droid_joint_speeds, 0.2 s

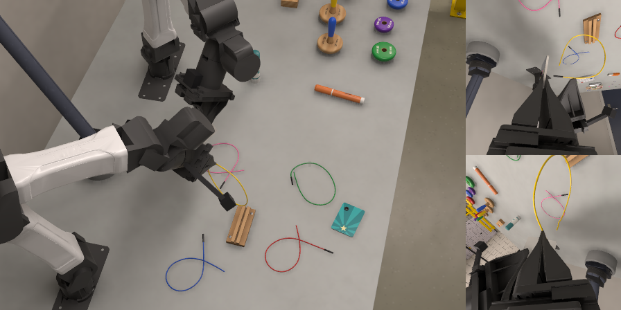R joints 41 -16 118 47 65 -105, 289 -53 164, 7 63 -77, -42 -68 -60, 0. L joints 43 5 88 77 57 -84, 261 32 181, -26 -51 -82, 78 -61 13, 2. Camera 544 -771 1278, -16 55 -82, 97 23 -4

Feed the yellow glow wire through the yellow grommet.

[0.00, 0.00, 0.00, 0.00, 0.00, 0.00, 1.00, 0.00, 0.00, 0.00, 0.00, 0.00, 0.00, 1.00]
